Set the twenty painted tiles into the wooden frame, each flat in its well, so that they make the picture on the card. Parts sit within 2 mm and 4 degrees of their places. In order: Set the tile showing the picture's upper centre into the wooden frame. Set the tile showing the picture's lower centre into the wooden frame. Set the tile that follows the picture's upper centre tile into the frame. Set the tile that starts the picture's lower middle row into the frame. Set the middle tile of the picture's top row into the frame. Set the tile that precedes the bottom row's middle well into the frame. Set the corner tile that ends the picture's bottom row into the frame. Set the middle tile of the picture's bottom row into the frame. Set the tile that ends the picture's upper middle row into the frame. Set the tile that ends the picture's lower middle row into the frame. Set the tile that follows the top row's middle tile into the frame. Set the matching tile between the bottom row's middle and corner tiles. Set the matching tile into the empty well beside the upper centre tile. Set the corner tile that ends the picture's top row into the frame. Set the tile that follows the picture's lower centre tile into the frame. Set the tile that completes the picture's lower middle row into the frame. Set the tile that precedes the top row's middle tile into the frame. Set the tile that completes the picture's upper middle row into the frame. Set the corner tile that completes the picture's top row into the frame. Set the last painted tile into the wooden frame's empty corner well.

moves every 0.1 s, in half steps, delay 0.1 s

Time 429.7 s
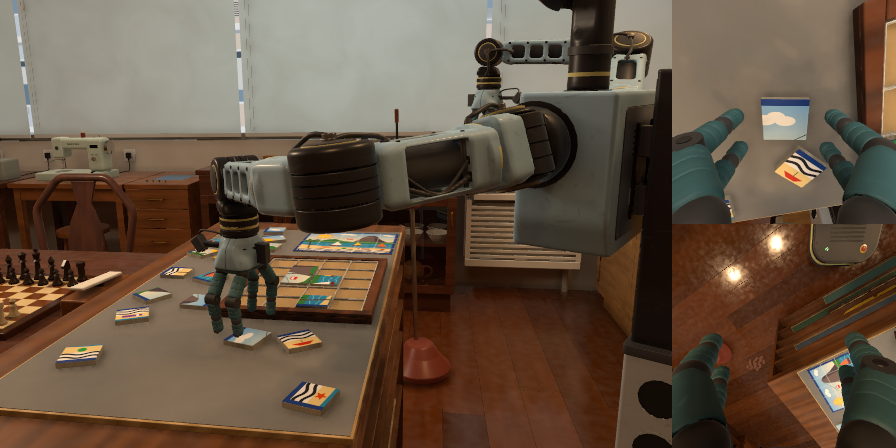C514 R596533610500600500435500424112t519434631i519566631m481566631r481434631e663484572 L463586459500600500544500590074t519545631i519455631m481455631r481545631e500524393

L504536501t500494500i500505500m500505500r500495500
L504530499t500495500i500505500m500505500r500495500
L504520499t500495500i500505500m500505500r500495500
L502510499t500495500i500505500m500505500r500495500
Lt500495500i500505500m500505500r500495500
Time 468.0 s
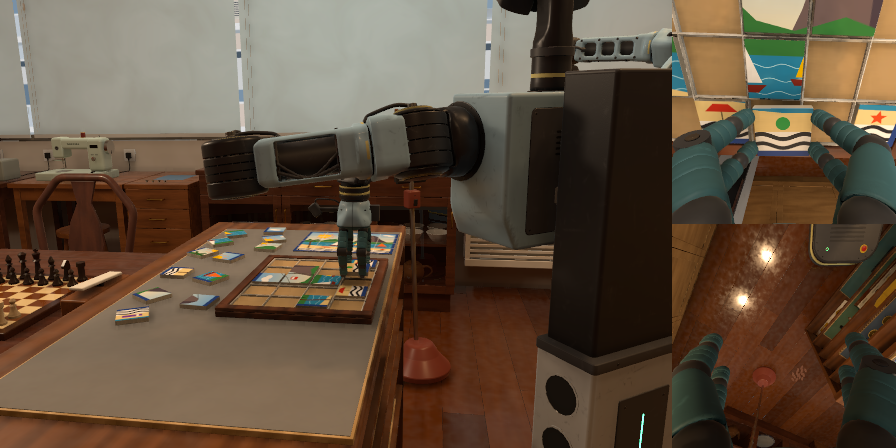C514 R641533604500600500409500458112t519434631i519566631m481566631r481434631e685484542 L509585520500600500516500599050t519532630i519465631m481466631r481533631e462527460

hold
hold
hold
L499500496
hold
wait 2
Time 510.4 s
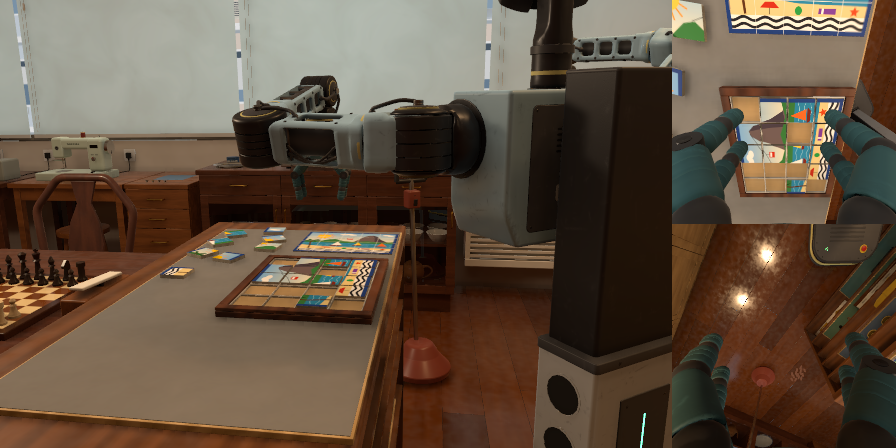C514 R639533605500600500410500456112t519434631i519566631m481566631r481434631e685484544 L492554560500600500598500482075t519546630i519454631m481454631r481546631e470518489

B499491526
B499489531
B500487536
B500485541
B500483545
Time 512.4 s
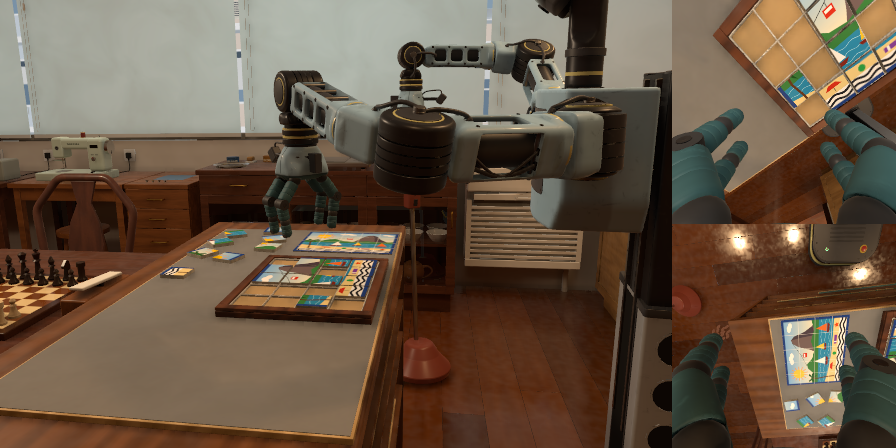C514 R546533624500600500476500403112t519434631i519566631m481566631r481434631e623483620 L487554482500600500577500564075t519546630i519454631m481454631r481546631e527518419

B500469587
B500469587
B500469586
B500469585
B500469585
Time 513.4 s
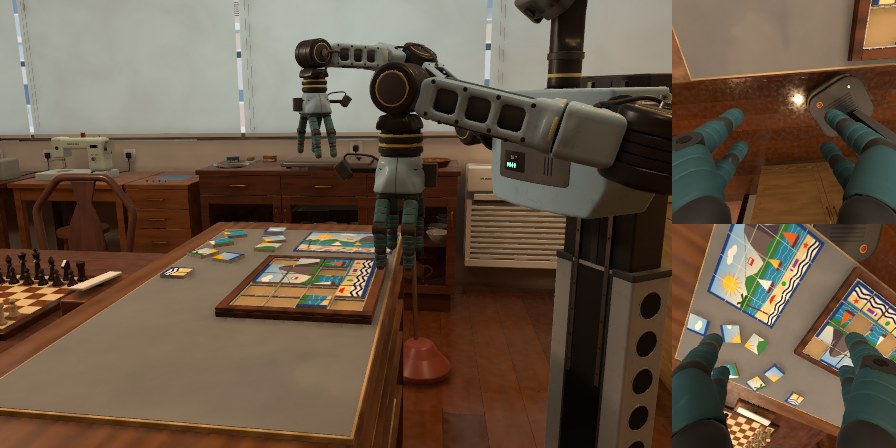C514 R486533586500600500539500408112t519434631i519566631m481566631r481434631e550483629 L524554437500600500523500597075t519546630i519454631m481454631r481546631e594518411

B500474572
B500475569
B500477565
B499478562
B499479558
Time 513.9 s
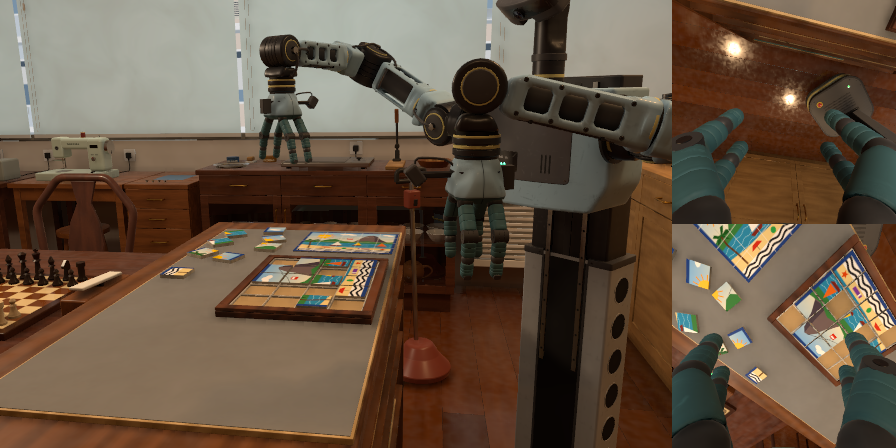C514 R471533561500600500562500422112t519434631i519566631m481566631r481434631e521483619 L546554427500600500496500600075t519546630i519454631m481454631r481546631e621518420

B500481554
B500483549
B499484544
B499485540
B500487535
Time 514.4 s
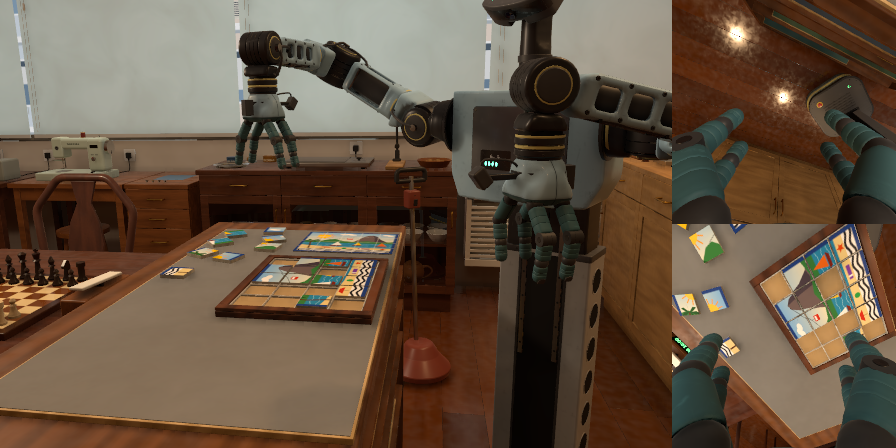C514 R464533540500600500576500435112t519434631i519566631m481566631r481434631e501483607 L564555423500600500477500597075t519546630i519454631m481454631r481546631e638518432

B500489530
B500491525
B499493520
B499495515
B500497509
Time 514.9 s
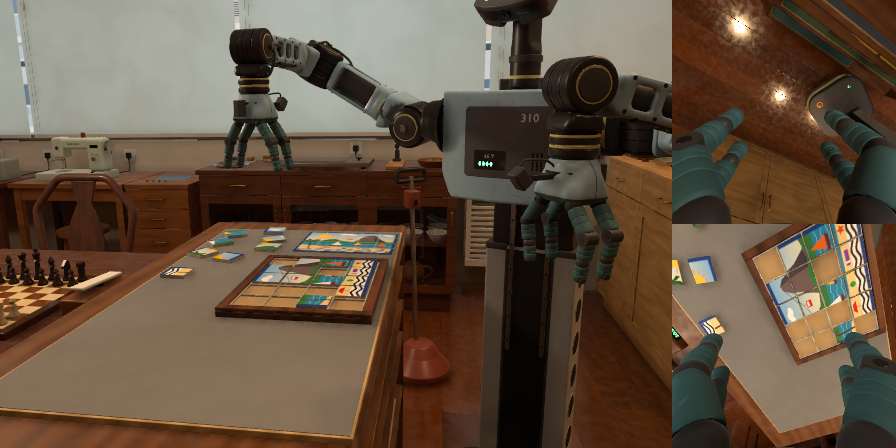C514 R461533528500600500583500444112t519434631i519566631m481566631r481434631e492484599 L574554423500600500466500594075t519546630i519454631m481454631r481546631e647518439

hold
hold
hold
hold
hold
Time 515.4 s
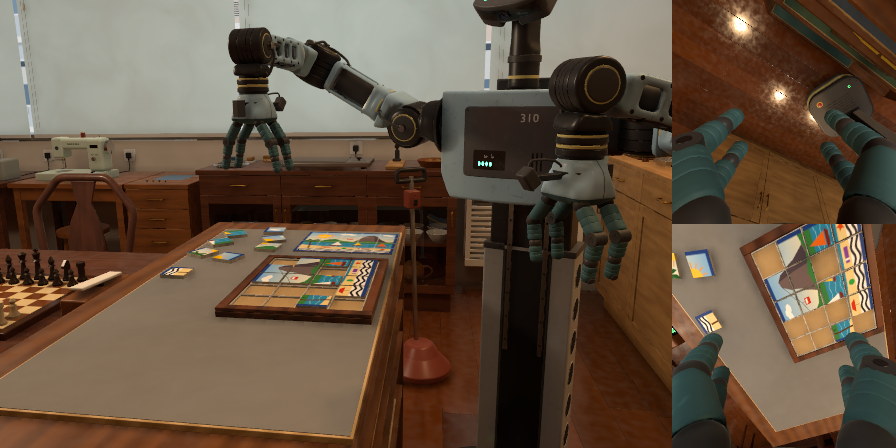C514 R461533526500600500584500445112t519434631i519566631m481566631r481434631e491484597 L576555423500600500465500594075t519546630i519454631m481454631r481546631e648518440

hold
R496498508501500502500
R488498521502498506500e506494506
R477496538503498509500e514490516
R467494558506498513500e522488526
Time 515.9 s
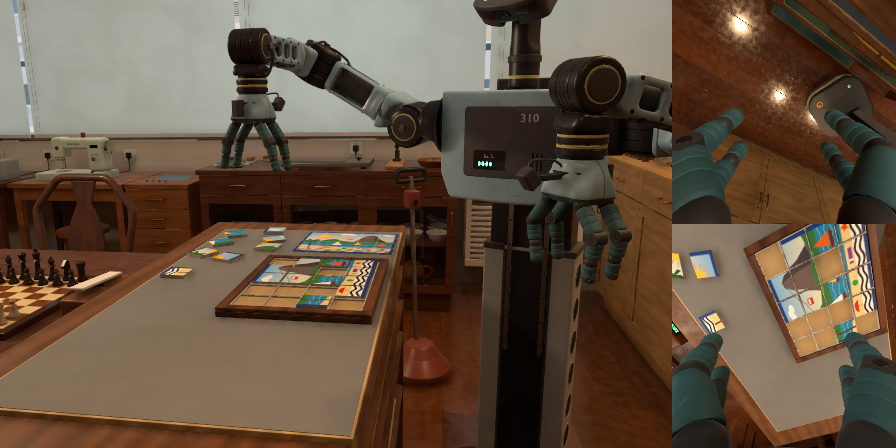C514 R460533528499600501584501446112t519434631i519566631m481566631r481434631e491484598 L576555423500600500465500594075t519546630i519454631m481454631r481546631e648518440

R458494580508498516500e527488535
R450494602510498518500e535490545
R447498622513498519500e542494555
R449504640514498516500e547500564
R456514655513498513500e552512571
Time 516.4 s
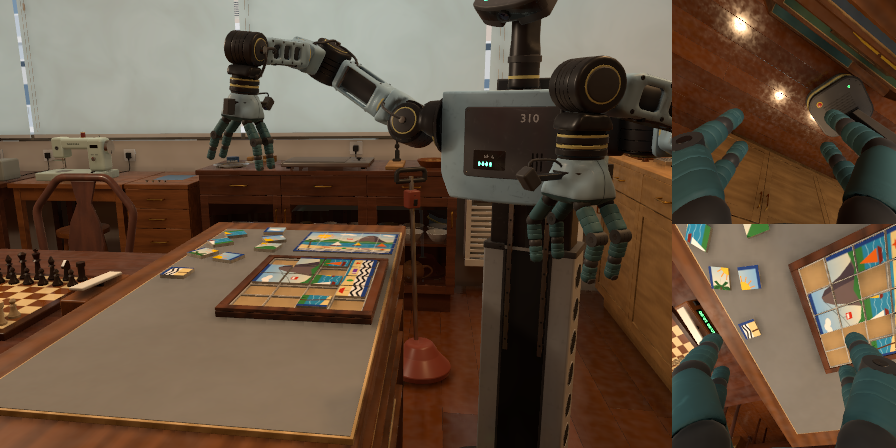C514 R449533548487599506584514447112t519434631i519566631m481566631r481434631e497482607 L576555423500600500465500594075t519546630i519454631m481454631r481546631e648518440

R468528665511498509500e556524576
R481546667510496503500e556538578
R497566662508494497500e554552577
R513586648506492492500e553566573
R526602624500488487500e547576564
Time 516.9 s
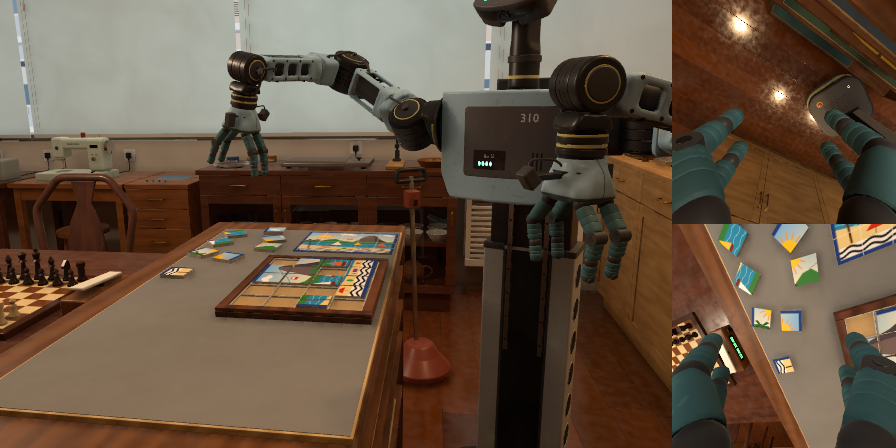C514 R443542582484598511585520451112t519434631i519566631m481566631r481434631e510488624 L576554423500600500465500594075t519546630i519454631m481454631r481546631e648518440

R536612598497486484500e542582553
R543616570494484483500e537586545
R547614545492482484500e528582533
R546602522490482484500e523574524
R541586507491482486500e516564516
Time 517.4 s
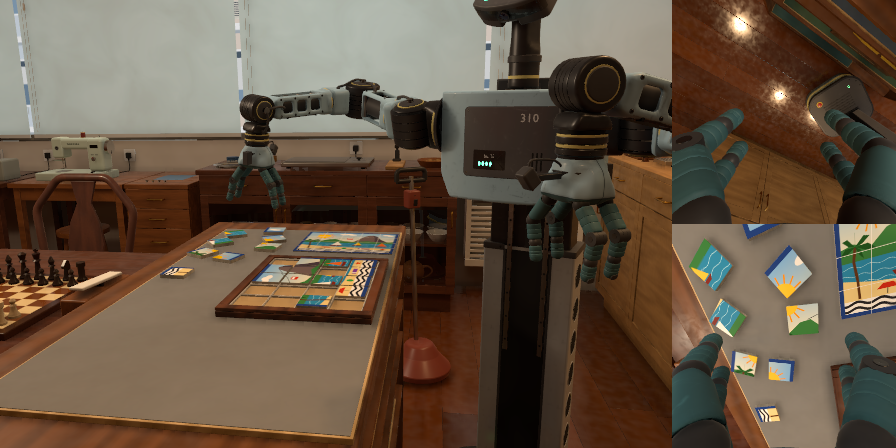C514 R451566600494600505592508461112t519434631i519566631m481566631r481434631e519505636 L575554423500600500465500594075t519546630i519454631m481454631r481546631e648518440

R534566499492486490500e512554511
R524544496494490494500e506534504
R513524495e503522503
Re497508499
hold
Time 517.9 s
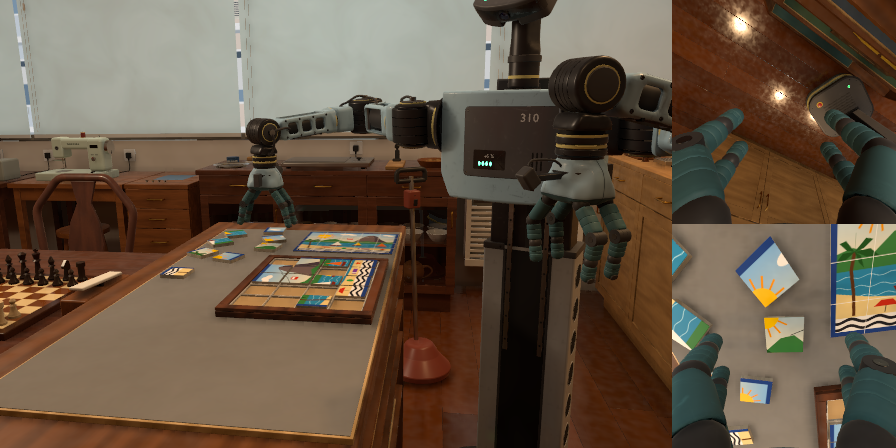C514 R456578600500600500595500468112t519434631i519566631m481566631r481434631e522516638 L575554423500600500465500594075t519546630i519454631m481454631r481546631e648518440

R504500501
hold
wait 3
R503496501
R505496502
hold
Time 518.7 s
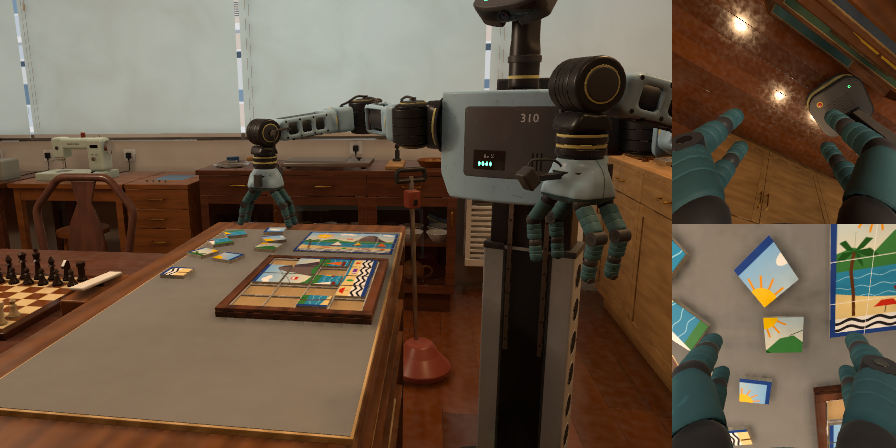C514 R456578600500600500595500468112t519434631i519566631m481566631r481434631e522516639 L575554423500600500465500594075t519546630i519454631m481454631r481546631e648518440

hold
hold
Rt500501500i500499500m500499500r500501500
R502502499t500512500i500488500m500488500r500512500
R502506499500498500500
R502518499t500511500i500489500m500489500r500511500
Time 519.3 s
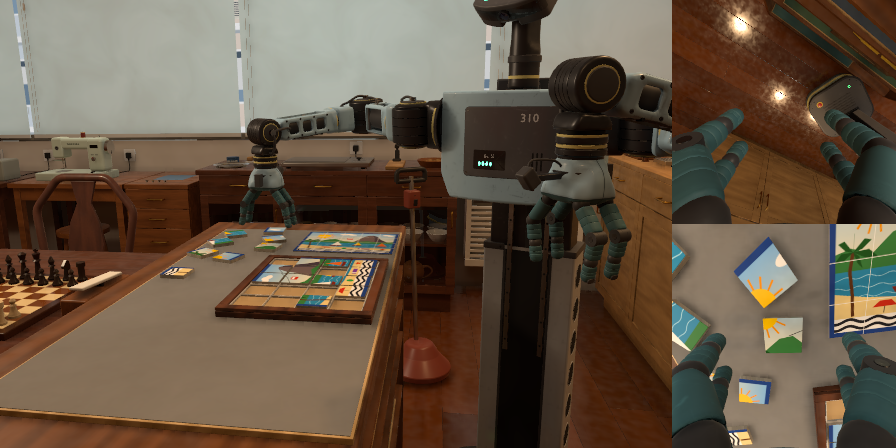C514 R456578600500600500595500468103t519441632i519560632m481560632r481440632e522516639 L576554423500600500465500594075t519546630i519454631m481454631r481546631e648518440

R502528499t500511499i500490499m500490499r500510499
R501538497t500511500i500489500m500489500r500511500
R501540497t500510500i500489500m500489500r500511500
R501542497i500490500m500490500r500510500
R502538499500498500500i500497500m500497500r500503500e490510497
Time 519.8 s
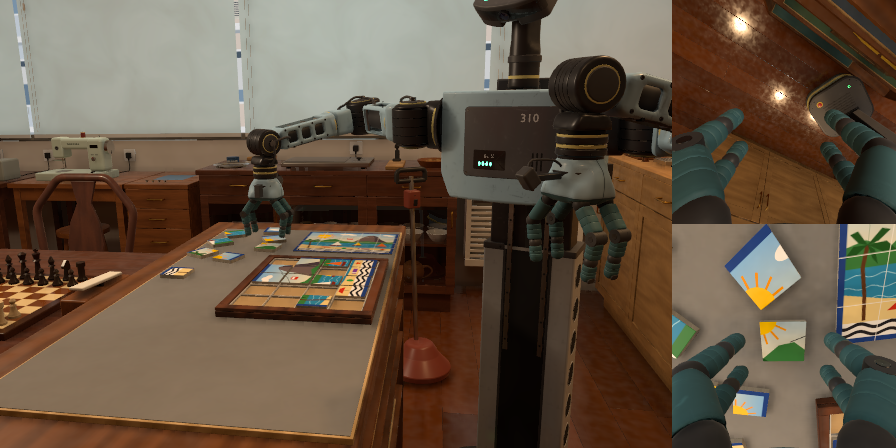C514 R456585599500600500595500469071t519457631i519544631m481544631r481456631e521516638 L575554423500600500465500594075t519546630i519454631m481454631r481546631e648518440

R504528499t500507499i500490499m500490499r500510499
R502516499t500500499i500501500m500501500r500499500
R502508499t500499500i500501500m500501500r500499500
hold
hold
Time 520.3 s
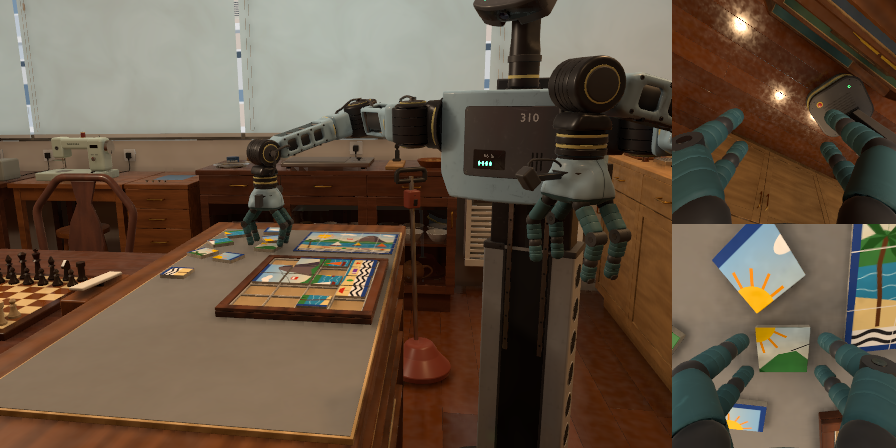C514 R456590599500600500595500470065t519459631i519540631m481540631r481460631e520517638 L576554423500600500465500594075t519546630i519454631m481454631r481546631e648518440

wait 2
R504500501
R505506502500502500500
R505510502
R503512501
R502510499
R502506499
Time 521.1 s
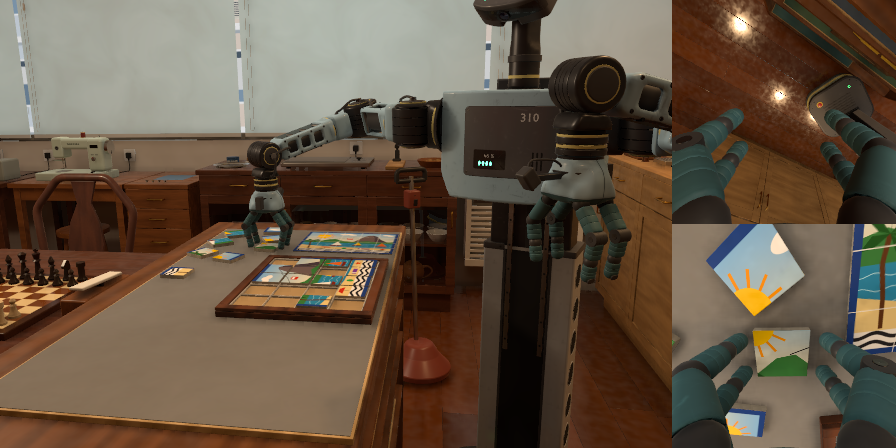C514 R456592599500600500595500469066t519459631i519541631m481541631r481459631e520517638 L576554423500600500465500594075t519546630i519454631m481454631r481546631e648518440

R503504501
R503504501
R503504501
R503504501
R503506501r500499500
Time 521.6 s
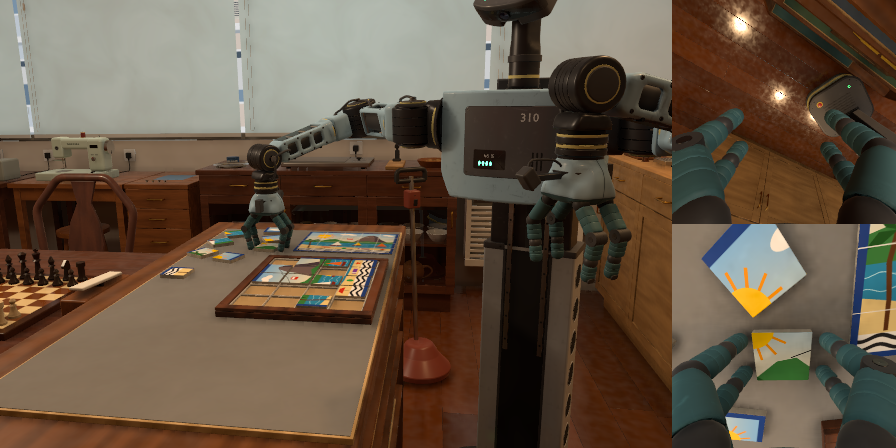C514 R456593599500600500595500469066t519459631i519541631m481541631r481459631e519517637 L576554423500600500465500594075t519546630i519454631m481454631r481546631e648518440

R503498501m500501500
Ri500501500
hold
hold
hold
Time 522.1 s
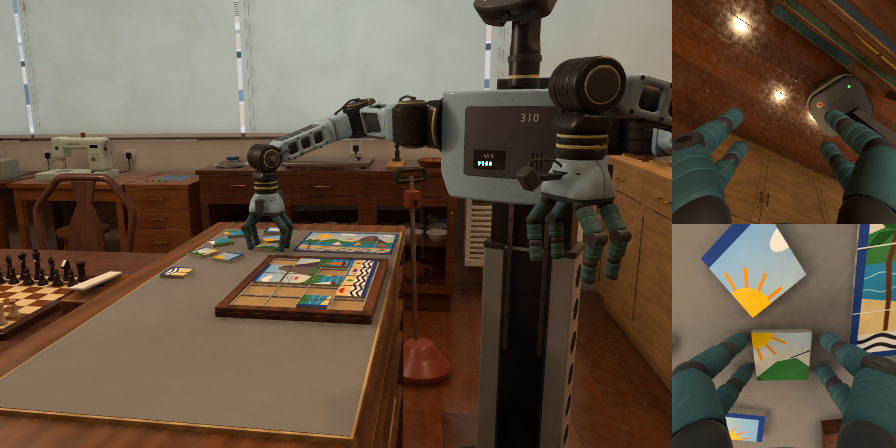C514 R456593599500600500595500469067t519459631i519542631m481542631r481458631e519517638 L575554423500600500465500594075t519546630i519454631m481454631r481546631e648518440

hold
Rt500506500i500494500m500494500r500506500
Rt500502500i500498500m500497500r500503500
Rt500506499i500490499m500490499r500510499
Rt500511499i500483498m500483498r500518498
Rt500515498i500478496m500478496r500523496
Rt500514498i500481496m500480496r500520496
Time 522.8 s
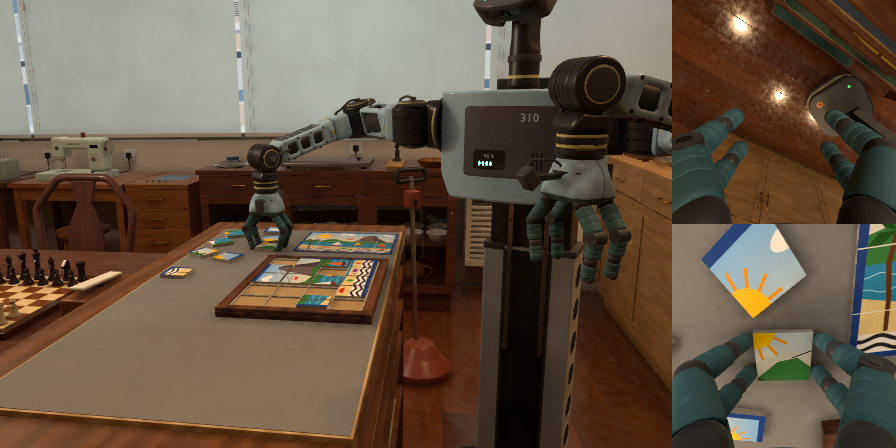C514 R456593599500600500595500469053t519465631i519534631m481534631r481465631e519517638 L575554423500600500465500594075t519546630i519454631m481454631r481546631e648518440

Ri500481496r500520496
Rt500512498
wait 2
R502490499
R503478497
R506464487500492500500
R509456471500484500500
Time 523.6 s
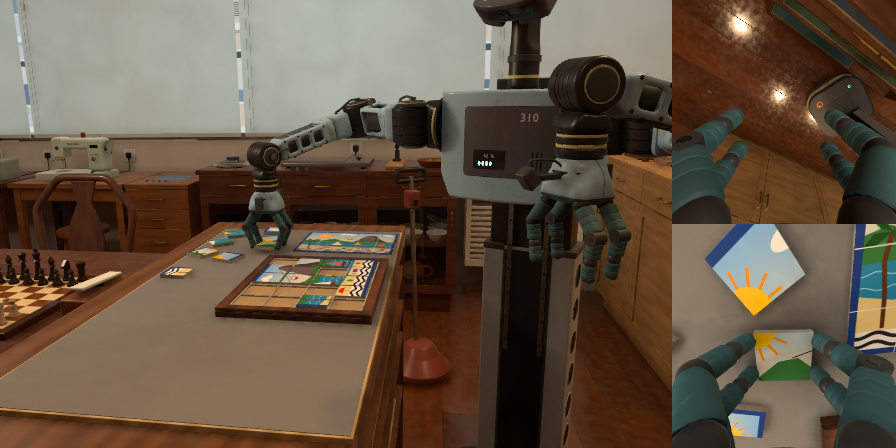C514 R456591599500600500595500469051t519466631i519533631m481533631r481467631e519517638 L575554423500600500465500594075t519546630i519454631m481454631r481546631e648518440

R516456437498466501500
R523464401498448501500e465502485
R531476369500430500500e445506475
R534488348500418500500e423510461
R539496338500414500500
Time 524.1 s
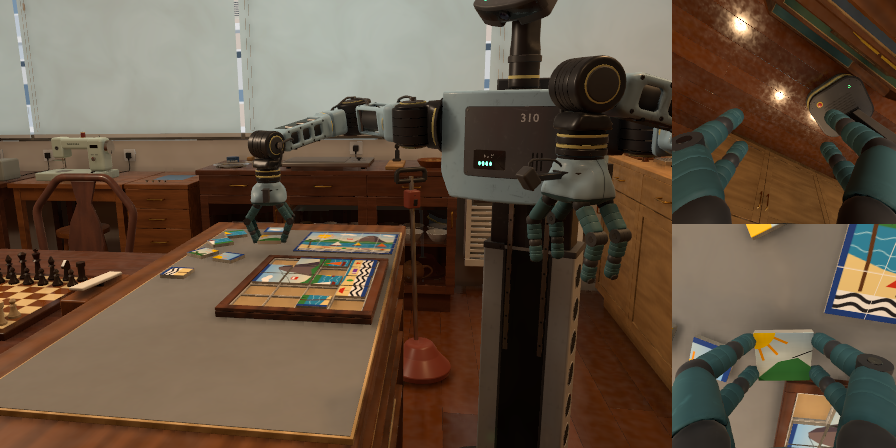C514 R460584581500600500600500503051t519466631i519533631m481533631r481467631e515516635 L576554423500600500465500594075t519546630i519454631m481454631r481546631e648518440

R540496334497412499500
R540498334497410499500
R540498334497410499500
R540498334498410501500
R540498334498412501500
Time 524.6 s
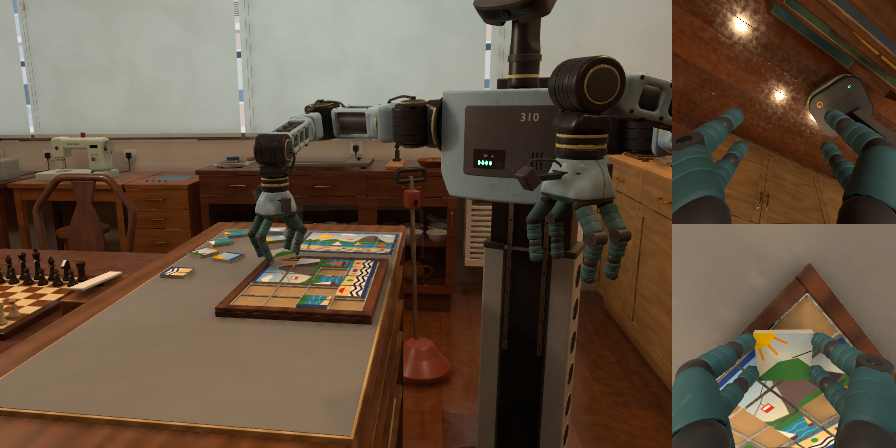C514 R468584545500600500577499564050t519466631i519533631m481533631r481467631e494518619 L575554423500600500465500594075t519546630i519454631m481454631r481546631e648517440

R539498338498414501500
R538500347498418501500
R532500373498432501500
R526500402498448501500
R515498440496468499500
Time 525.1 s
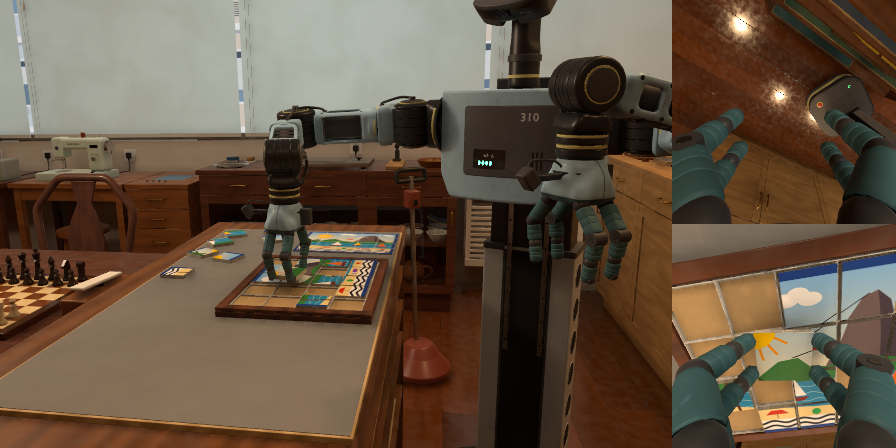C514 R476584513500600501528499596050t519466631i519533631m481533631r481467631e478521591 L575555423500600500465500594075t519546630i519454631m481454631r481546631e648517440

R509498470496484499500
R503498490498494501500
hold
hold
hold
R501506502498502501500
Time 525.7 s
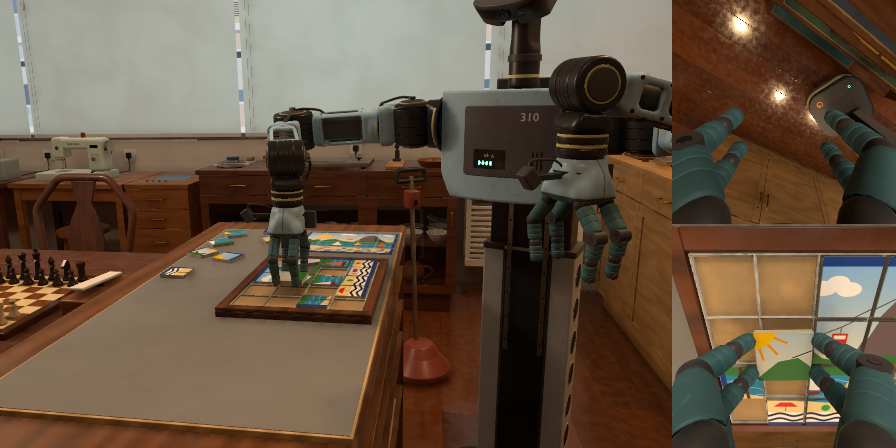C514 R477584507500600500517500599050t519466631i519533631m481533631r481467631e477521583 L576554423500600500465500594075t519546630i519454631m481454631r481546631e648517440

R499512504498504501500
R498518507500506500500
R498518507
R499514504500504500500e499496496
R501508502
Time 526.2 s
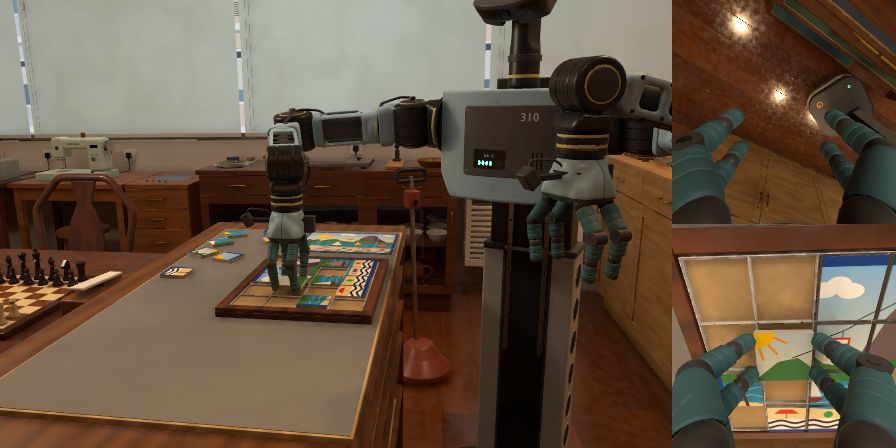C514 R477587508500600500520500598050t519466631i519533631m481533631r481467631e477522584 L576554423500600500465500594075t519546630i519454631m481454631r481546631e648517440

R501504502
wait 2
Rt500509498i500486497m500485497r500515497
Rt500503500i500495500m500495500r500505500
Rt500499500i500501500m500501500r500499500
Rt500497500i500503500m500503500r500497500
hold
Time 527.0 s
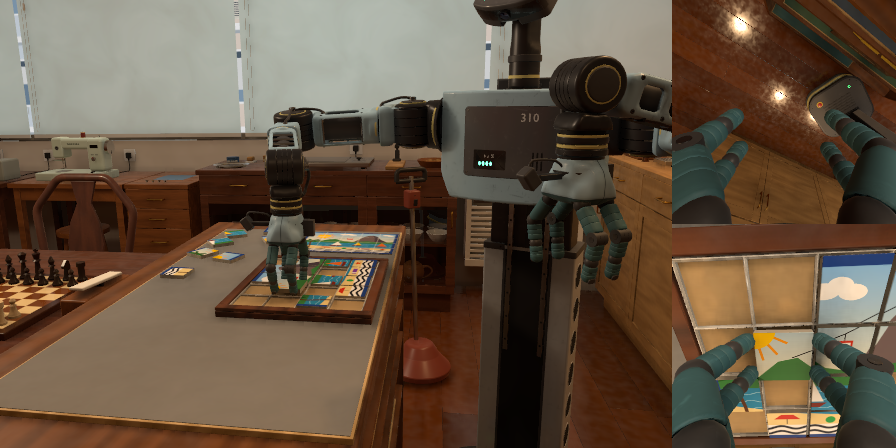C514 R476588508500600500521500598052t519465631i519534631m481534631r481465631e477521584 L576554423500600500465500594075t519546630i519454631m481454631r481546631e648518440

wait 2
Ri500501500
Rm500501500
Ri500501500m500502500
hold
Ri500501500
hold
R503496501t500491500i500512500m500509500r500491500
R503492501i500514500m500510500
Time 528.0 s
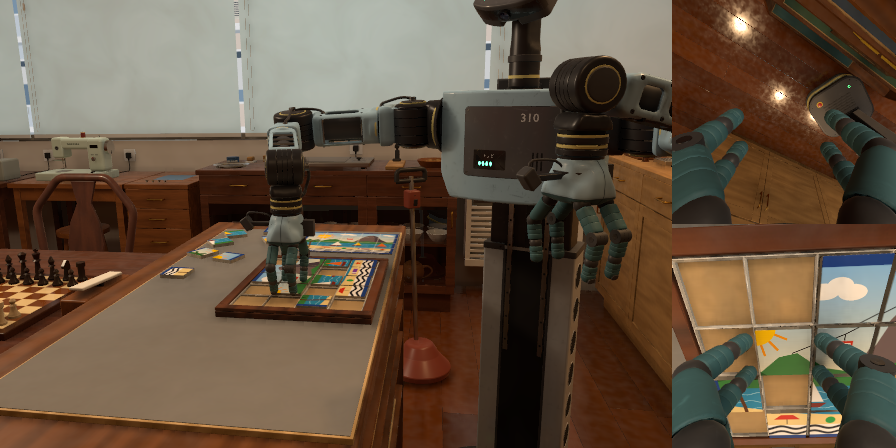C514 R476588508500600500521500598057t519463631i519536631m481537631r481463631e477521584 L576554423500600500465500594075t519546630i519454631m481454631r481546631e648518440

R501486508m500508500r500492500
R499478522i500503500
R495476548500498500500i500499500m500501500
R491478584
R486486619502496499500
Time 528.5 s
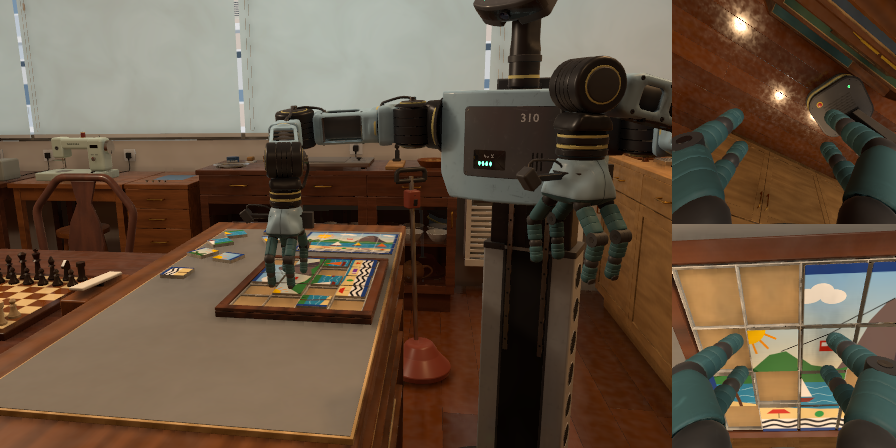C514 R476585513500600499520501598077t519454631i519547631m481546631r481455631e478520588 L576555423500600500465500594075t519546630i519454631m481454631r481546631e648518440

R483492646i500499500
R481496661502496499500
R480498668
R480500668502496499500e600488624
R480500670e609492608
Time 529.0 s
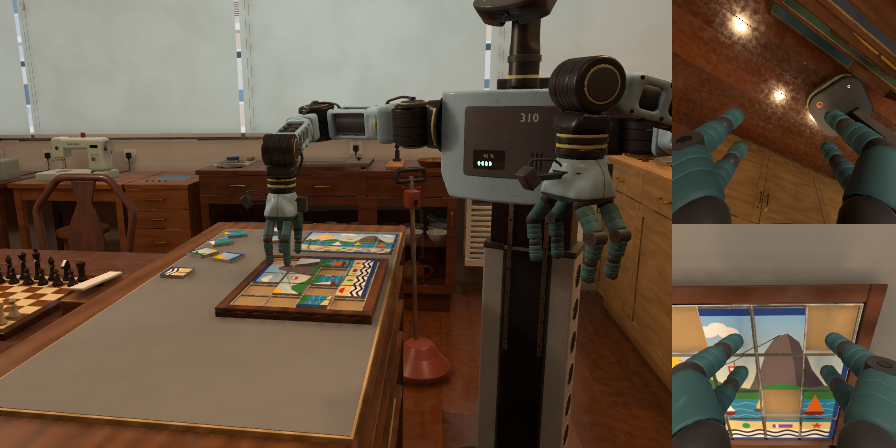C514 R471583544500600499518501598076t519454631i519547631m481546631r481454631e490518615 L576554423500600500465500594075t519546630i519454631m481454631r481546631e648518440

R480500670502496499500e614492592
R480500670e616490578
R480498670e609488560
R480498670502496499500e603490547
R481500672e590492533
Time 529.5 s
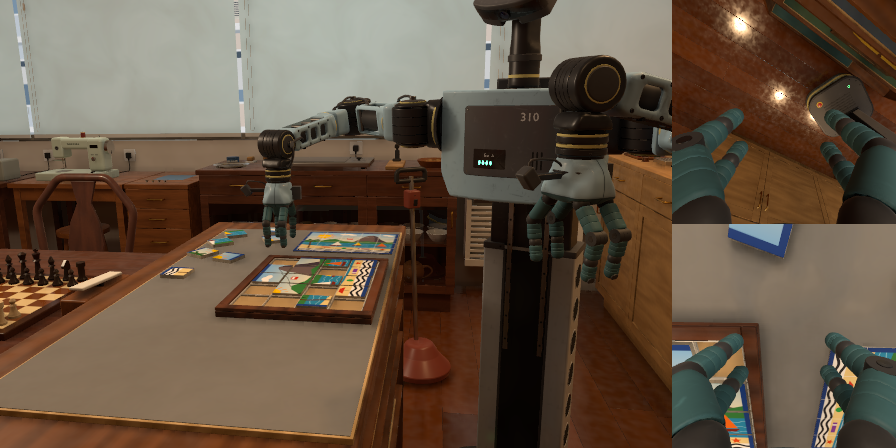C514 R466583580500600499516501599076t519454631i519547631m481546631r481454631e515516635 L576554423500600500465500594075t519546630i519454631m481454631r481546631e648517440

R480500670503496501500e578492524
R480500670503496501500e563498516
R479500672e548498511
R480504670e532502506
R481506665503498501500e516504503
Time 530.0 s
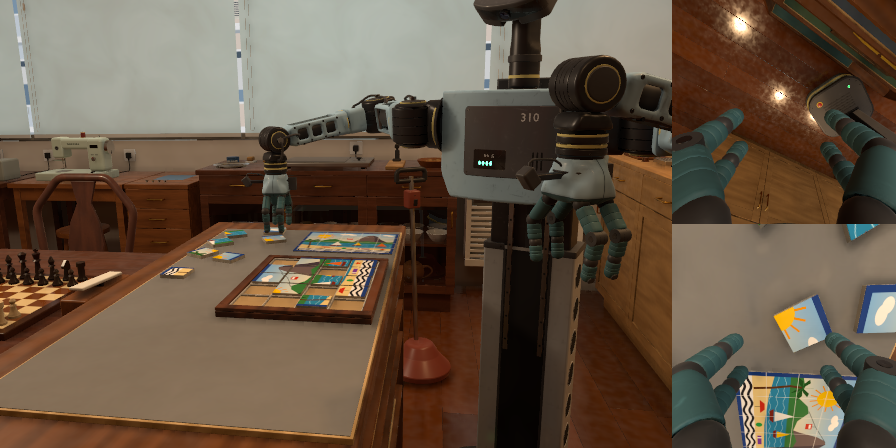C514 R461584617500600499513501599076t519454631i519547631m481546631r481454631e532515641 L576554423500600500465500594075t519546630i519454631m481454631r481546631e648517440

R483506646503496501500e503510501
R487506617
R492508581
R497506547
R499502522
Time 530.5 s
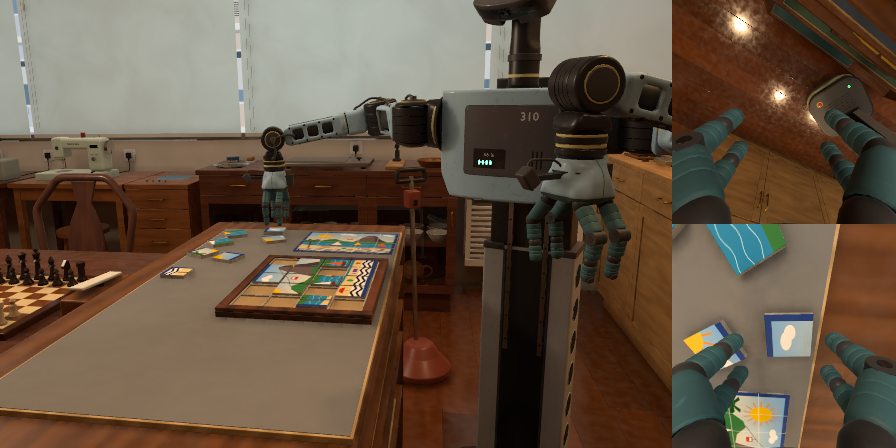C514 R458586643500600499511501599076t519454631i519547631m481546631r481454631e533517641 L575554423500600500465500594075t519546630i519454631m481454631r481546631e648517440

hold
hold
hold
R499512498t500506501i500495500m500495500r500505500
R496524495
R496534495t500506500i500495500m500495500r500505500
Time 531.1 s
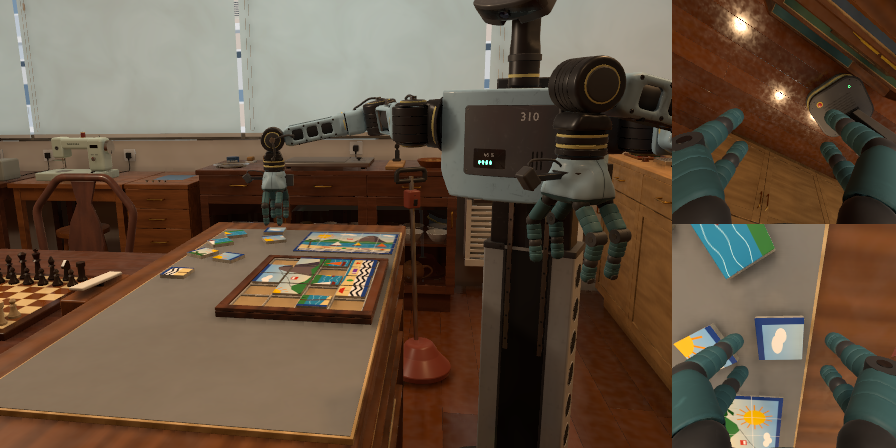C514 R457586644500600500511500599074t519455631i519546631m481545631r481455631e532517641 L576554423500600500465500594075t519546630i519454631m481454631r481546631e648517440

R496534495t500505500i500495500m500495500r500505500
R499528498t500505500i500495500m500495500r500505500
R502520499t500505500i500495500m500495500r500505500
Rt500505500i500495500m500495500r500505500
Rt500505500i500495500m500495500r500505500
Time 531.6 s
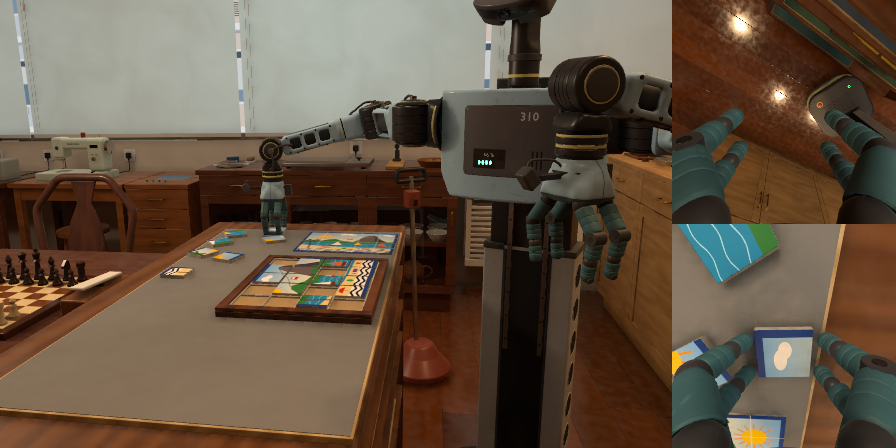C514 R456593643500600500511500599058t519464631i519538631m481538631r481462631e530519641 L575554423500600500465500594075t519546630i519454631m481454631r481546631e648517440

Rt500505500i500495500m500495500r500505500
R503500501t500501500i500499500m500499500r500505500
Rt500503499i500495499m500495499r500505499
Rt500509498i500487498m500487498r500513498
R503500501500498500500t500514497i500479496m500479496r500520496
Ri500479496m500479496r500521496
hold
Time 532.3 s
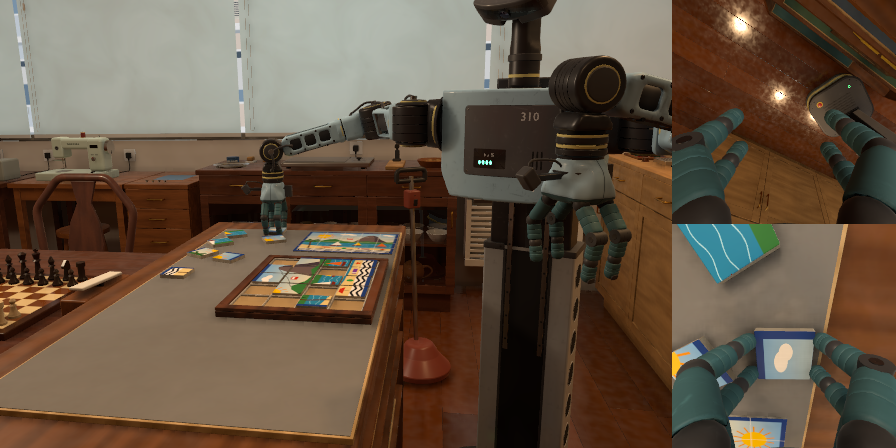C514 R456594643500600500511500599051t519467631i519534631m481534631r481466631e530519641 L576554423500600500465500594075t519546630i519454631m481454631r481546631e648517440

hold
R503490501
R502480499500502500500
R505464490500506500500e510494503
R506454475500514500500
R511454447500528500500
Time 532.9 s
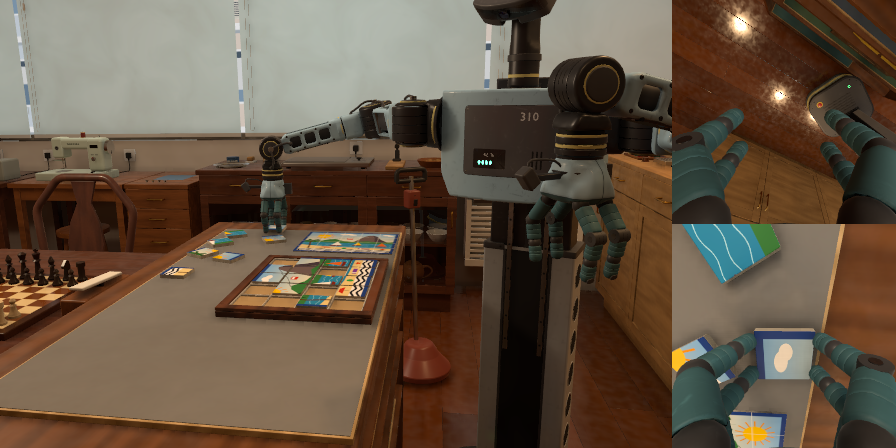C514 R456591643500600500512500599050t519467631i519534631m481533631r481467631e531518641 L575554423500600500465500594075t519546630i519454631m481454631r481546631e648517440

R514464419500544500500
R520478392500558500500
R523490376500566500500e500492500
R524496367498572501500e489498498
R525498362498574501500e477500495
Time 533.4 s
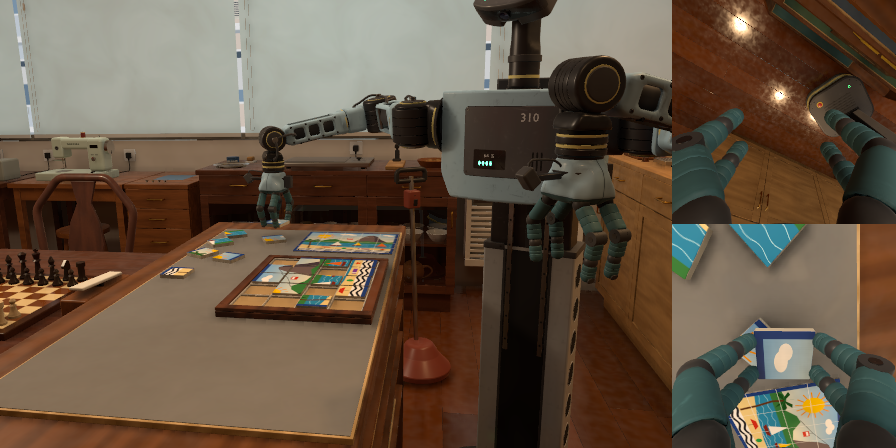C514 R459584625500600501543499590050t519467631i519534631m481533631r481467631e532515641 L575554423500600500465500594075t519546630i519454631m481454631r481546631e648518440

R525498362498574501500e463502492
R525500362498574501500e454502488
R525500362498574501500e441504482
R524500361497574499500e431508477
R525498362497574499500e422510470
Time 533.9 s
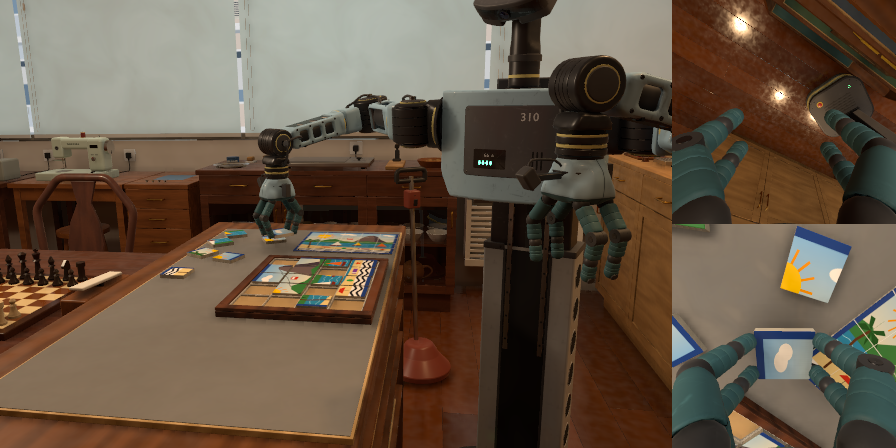C514 R464584595499600501584500554050t519467631i519534631m481533631r481467631e525515639 L576554423500600500465500594075t519546630i519454631m481454631r481546631e648517440

R525498362498574501500e415512462
R524500367498572501500e412510454
R522502374498570501500e412512448
R519500394498558501500
R515500421498544501500
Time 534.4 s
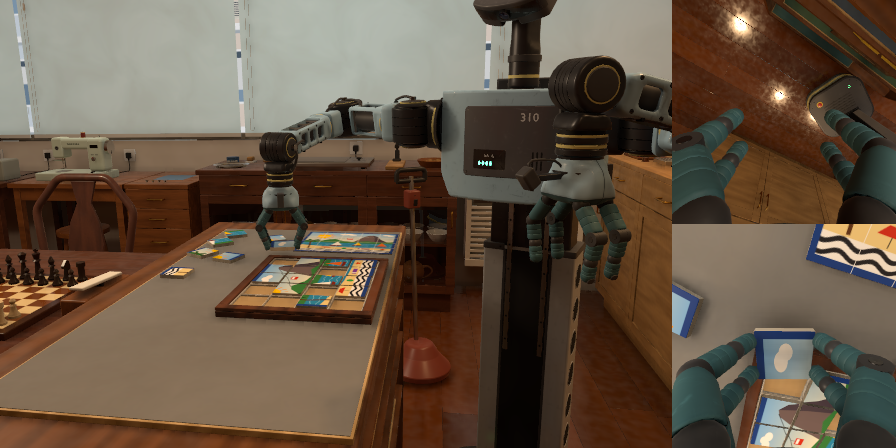C514 R468585566500600501600500503050t519467631i519534631m481533631r481467631e507517631 L576555423500600500465500594075t519546630i519454631m481454631r481546631e648518440

R511500452498528501500
R507500477
hold
hold
hold
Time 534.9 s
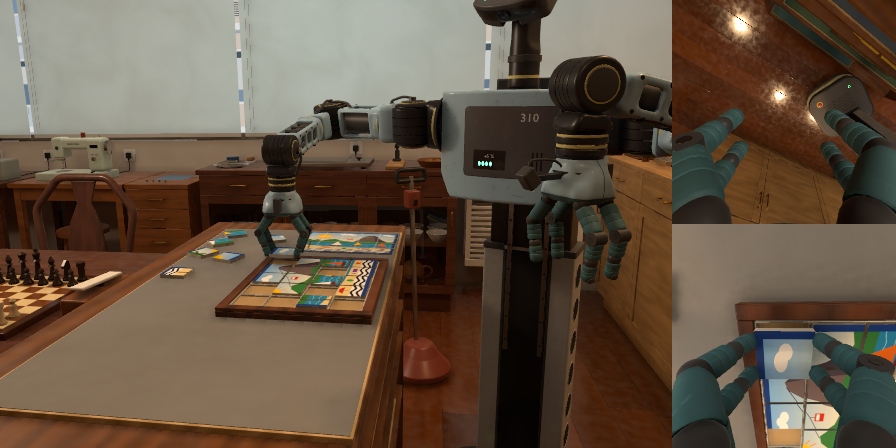C514 R470585555500600501598501482050t519467631i519534631m481533631r481467631e499518625 L576554423500600500465500594075t519546630i519454631m481454631r481546631e648518440

R502502499
R501508497499498498500
R499512498499496498500
R500514500
R500510500
